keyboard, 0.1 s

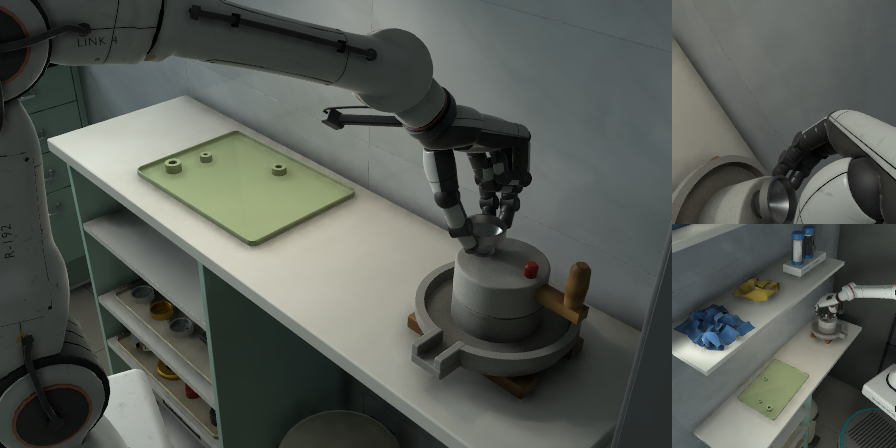R 193 555 873, 28 94 -18, 61 -3 79, 50, tips 22 31 176, 33 103 178, 8 102 178, -15 61 79, -31 59 72. Camera 728, 0 53 85, 100 0 0

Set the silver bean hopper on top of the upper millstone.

> x15
